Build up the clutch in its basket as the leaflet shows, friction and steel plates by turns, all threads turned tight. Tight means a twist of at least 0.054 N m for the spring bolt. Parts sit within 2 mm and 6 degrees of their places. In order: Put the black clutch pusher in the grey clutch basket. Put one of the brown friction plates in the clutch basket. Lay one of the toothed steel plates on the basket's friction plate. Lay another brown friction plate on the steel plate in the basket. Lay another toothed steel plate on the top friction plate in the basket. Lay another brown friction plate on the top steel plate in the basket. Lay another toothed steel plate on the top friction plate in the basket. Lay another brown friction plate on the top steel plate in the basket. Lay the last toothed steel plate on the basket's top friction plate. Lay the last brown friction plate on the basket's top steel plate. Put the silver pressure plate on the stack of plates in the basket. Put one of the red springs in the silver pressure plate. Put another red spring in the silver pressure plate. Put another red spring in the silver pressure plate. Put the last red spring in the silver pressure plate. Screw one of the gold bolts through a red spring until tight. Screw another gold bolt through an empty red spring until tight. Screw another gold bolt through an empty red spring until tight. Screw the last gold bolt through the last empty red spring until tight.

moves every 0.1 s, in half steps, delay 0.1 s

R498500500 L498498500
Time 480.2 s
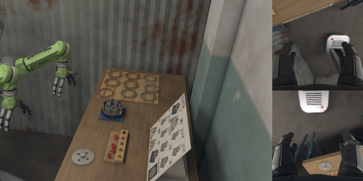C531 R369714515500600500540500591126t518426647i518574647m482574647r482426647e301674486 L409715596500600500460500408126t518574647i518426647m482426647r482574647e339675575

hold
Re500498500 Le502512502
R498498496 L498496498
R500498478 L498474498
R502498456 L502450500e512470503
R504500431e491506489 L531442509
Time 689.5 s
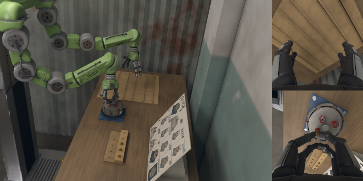C531 R478721578502600490598500521006t519489645i518510646m482507646r482496646e407686564 L508716675500600500436500576126t518576646i518424646m482429647r482572647e432664661

R492500497500534500500
R496500498500512500500
hold
hold
R498500498500490502500t500505498i500491496m500491496r500509495
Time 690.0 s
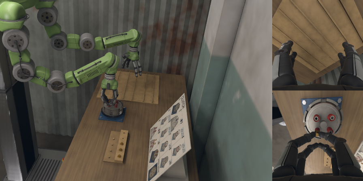C531 R477721578499600490599499489006t519488645i518510646m482507646r482496646e407685563 L508716675500600500436500576126t518576646i518424646m482429647r482572647e432664661

R500500498500476502500t500502500i500497499m500497499r500503499
R502498498500454500500t500499500i500501500m500501500r500499500
R506498499500432500500t500499500m500501500r500499500
R508498501500410500500t500498500i500502500m500502500r500498500
R510498505500396500500t500497500i500502500m500502500r500498500
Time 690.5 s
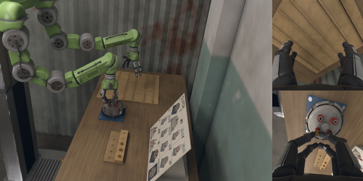C531 R478721578502600490598500521009t519487646i518512646m482508646r482494646e407685563 L508716675500600500436500576126t518576646i518424646m482429647r482572647e432664661

R511498507500390500500
R509498509502390500500t500500499
R505498512502390500500t500501500m500505500r500493500
R501498512500390498500i500501500r500493500
R499498512500390498500t500500501
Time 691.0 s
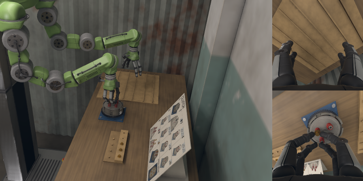C531 R481721581508600497535500594013t519485645i518514646m482511646r482491646e405684563 L508716675500600500436500576126t518576646i518424646m482429647r482572647e432664661

R497498512500390500500t500499501r500496500
R493498513500390500500r500498500
R491498513502390500500m500501500
R489498511502390500500
R485498507500390500500
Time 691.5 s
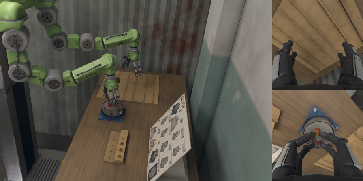C531 R480721585508600506438500579014t519485646i518515646m482515646r482485646e404681562 L508716675500600500436500576126t518576646i518424646m482429647r482572647e432664661

R484500503500390500500
R482500502500390500500
R482498500500388500500
R482498498500388500500
R483498493502388500500
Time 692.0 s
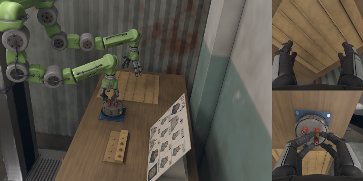C531 R476721586499600509401500488014t519485647i518515646m482516646r482484646e404676561 L508716675500600500436500576126t518576646i518424646m482429647r482572647e432664661

R485498491502390500500
R487498489500390500500
R489500487500390500500
R493498485500390500500
R496498482500388498500
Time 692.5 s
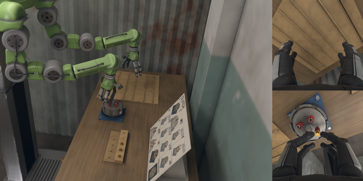C531 R473721584491599504458500409014t519485647i518515646m482516646r482484646e404668562 L508716675500600500436500576126t518576646i518424646m482429647r482572647e432664661

R498500482500388500500
R499502484500394500500
R501500488500412500500e500490502
R501500492500436500500e502498502
R501498494500466500500
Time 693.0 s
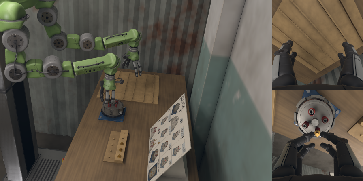C531 R473721580492600495551500414014t519485647i518515646m482516646r482484646e404663562 L508716675500600500436500576126t518576646i518424646m482429647r482572647e432664661

hold
R498498498
hold
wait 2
Rt500505500i500496500m500496500r500505500
hold
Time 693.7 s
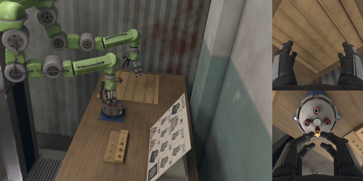C531 R473721580492599494563500422014t519485647i518515646m482515646r482485646e404663562 L508716675500600500436500576126t518576646i518424646m482429647r482572647e432664661

Rt500505500m500496500r500505500
R498500498t500499500i500501500m500496500r500505500
Ri500501500m500496500r500505500
Rm500496500r500505500
Rm500496500r500505500
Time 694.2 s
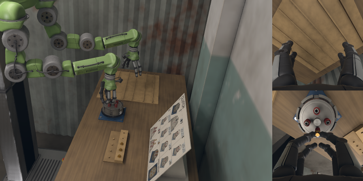C531 R473721580492599494563500422011t519487647i518513646m482509646r482492647e404663562 L508716675500600500436500576126t518576646i518424646m482429647r482572647e432664661

Rm500496500
Rt500503499i500497499m500497499r500503498
Rt500507497i500492497m500492496r500508495
R496500500500510500500
R496500502500528500500i500492497r500508496
R494500504500556500500t500506498i500491497m500492496r500509496
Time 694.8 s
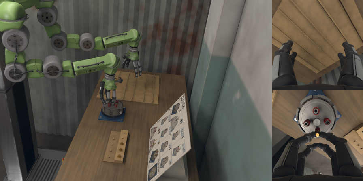C531 R473721580492599494559500419007t519489646i518512646m482507646r482495646e404663562 L508716675500600500436500576126t518576646i518424646m482429647r482572647e432664661

R493500509500588500500t500506498i500490497m500490496r500511496
R495500512500608500500t500508497i500490496m500489495r500512495
R497500514500614500500i500489495m500488494r500513494
R501500514500614500500
R503500514502614500500
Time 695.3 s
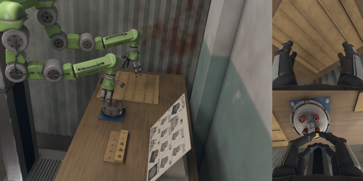C531 R473721583490600502475499403006t519489646i518511646m482507646r482495646e405668562 L508716675500600500436500576126t518576646i518424646m482429647r482572647e432664661

R507500511502614498500
R509500509500616500500
R511500507500616500500
R512500503500616500500
R514500501500614500500
